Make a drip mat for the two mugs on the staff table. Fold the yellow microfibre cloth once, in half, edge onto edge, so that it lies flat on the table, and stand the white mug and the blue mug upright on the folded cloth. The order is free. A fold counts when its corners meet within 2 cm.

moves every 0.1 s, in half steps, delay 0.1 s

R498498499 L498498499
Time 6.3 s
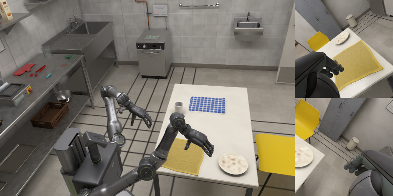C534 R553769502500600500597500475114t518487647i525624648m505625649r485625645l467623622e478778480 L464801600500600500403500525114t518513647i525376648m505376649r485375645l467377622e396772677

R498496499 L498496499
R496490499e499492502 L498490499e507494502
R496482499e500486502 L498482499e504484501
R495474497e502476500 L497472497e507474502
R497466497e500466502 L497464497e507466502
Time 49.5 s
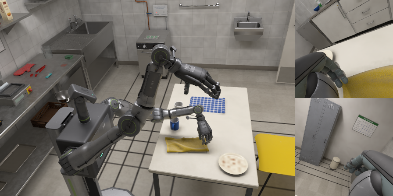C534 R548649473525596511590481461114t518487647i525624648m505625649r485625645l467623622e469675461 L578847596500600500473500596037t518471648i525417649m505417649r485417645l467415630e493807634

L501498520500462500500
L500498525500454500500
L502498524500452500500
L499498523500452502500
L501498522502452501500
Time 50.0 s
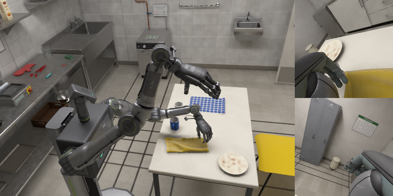C534 R548649473525596511590481461114t518487647i525624648m505625649r485625645l467623622e469675461 L578847600499600500447500585037t518471648i525417649m505417649r485417645l467415630e488810639

L501498522502452500500
L502498524502452500500
L500498525500452500500
L500498525500452500500
L500500525500452500500
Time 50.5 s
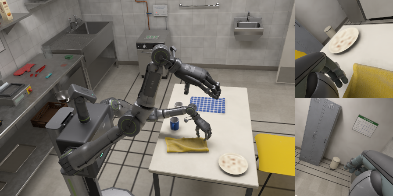C534 R548649473525596511590481461114t518487647i525624648m505625649r485625645l467623622e469675461 L579847606498600501421498561037t518471648i525417649m505417649r485417645l467415630e482813643

L502498524502452500500
L501500522502452501500
L501502522502452501500
L501504522502452501500
L500508518502452500500
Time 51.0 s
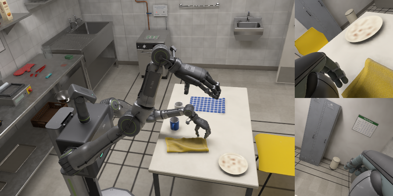C534 R548649473525596511590481461114t518487647i525624648m505625649r485625645l467623622e469675461 L580848611497600500405497530037t518471648i525417649m505417649r485417645l467415630e479815644

L499514515502452500500
L498526507500456500500
L499536502500462500500
L498540500502474500500
L498540499502486500500
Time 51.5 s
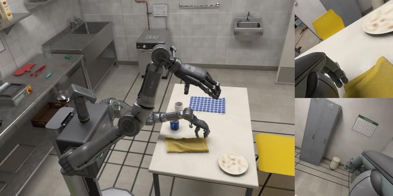C534 R548649473525596511590481461114t518487647i525624648m505625649r485625645l467623622e469675461 L580853613497600499400497499037t518471648i525417649m505417649r485417645l467415630e477820640

L498526499
L498514499
hold
hold
hold
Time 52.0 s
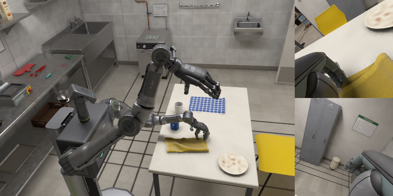C534 R548649473525596511590481461114t518487647i525624648m505625649r485625645l467623622e469675461 L580858613497600500400497495036t518471648i525417649m505417649r485417645l467415630e476823637

L498498499499500496500
L496498499501500494500
hold
hold
L498496499500500498500
hold
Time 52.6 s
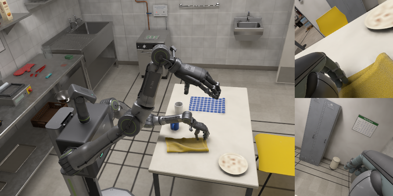C534 R548649473525596511590481461114t518487647i525624648m505625649r485625645l467623622e469675461 L580858613500600500400500495036t518471648i525417649m505417649r485417645l467415630e474824638

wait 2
Lt500496500i500503500m500504500r500504500l500504500
Lt500494500i500505500m500506500r500506500l500505500
L498498499i500505500m500506500r500506500l500505500
Lt500494500i500505500m500506500r500506500l500506500
Lt500495500i500505500m500506500r500506500l500506500
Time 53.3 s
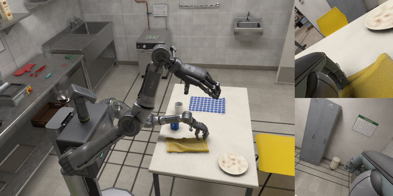C534 R548649473525596511590481461114t518487647i525624648m505625649r485625645l467623622e469675461 L580858613500600500400500495026t518466648i525422649m505423649r485423645l467420630e474824638

Lt500494500i500505500m500506500r500506500l500506500
Lt500494500i500505500m500506500r500506500l500506500
Lt500494500i500505500m500506500r500506500l500506500
Lt500494500i500505500m500506500r500506500l500506500
Lt500493499i500506500m500506499r500506500l500506500
